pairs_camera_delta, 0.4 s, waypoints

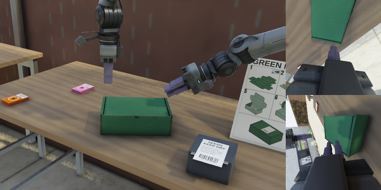R 91 -16 1026, -88 42 21, 46 70 54, 13. L -116 -52 975, -5 92 39, 9 39 -92, 0. Base. Camera 525, 5 -92 -39

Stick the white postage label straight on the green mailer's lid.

R: position x=+10 y=+33 z=-98 rotation rx=+33.8 ry=+3.8 rz=-6.0 grip=+17 | L: position x=+0 y=+0 z=+0 rotation rx=+0.0 ry=+0.0 rz=+0.1 grip=+1 | base forward=+0 left=+0 turn_left=+0.0
